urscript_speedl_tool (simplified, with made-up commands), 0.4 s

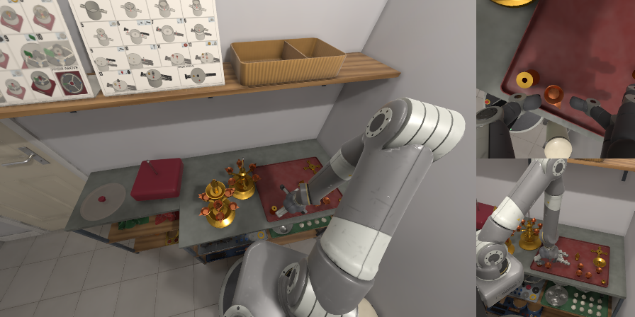R 265 854 353, -9 98 20, 81 -5 58, 47, tips 0 -36 158, 30 125 157, 0 34 160, -30 123 158. Base. Head 18 50. Camera 908, 0 77 64, 100 0 0

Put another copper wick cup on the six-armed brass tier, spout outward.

speedl(in_tool([-0.011, -0.003, 0.053, 0.00, 0.00, -0.01]), a=5)
rq_move(175)
set_thumb([0.000, 0.000, 0.000])
set_index([0.000, 0.000, 0.000])
set_middle([0.000, 0.000, 0.000])
set_ring([0.000, 0.000, 0.000])
set_base([0.000, 0.000, 0.000])
set_head([0.00, 0.00])
